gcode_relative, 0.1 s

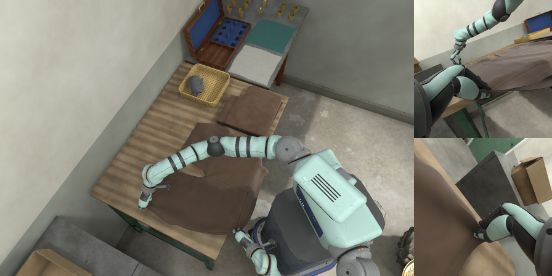R 723 -305 842, 13 -13 -98, 72 70 0, 0, tips 13 28 105, 18 41 105, 4 41 106. L 359 -68 820, -13 -58 -80, -65 66 -37, 0, tips 11 -34 105, 18 -41 105, 3 -43 106. Base. Camera 529 197 2148, -12 -49 -86, -95 32 -5

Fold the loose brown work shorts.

T1 G91 G1 X-0.1 Y0.0 Z1.2
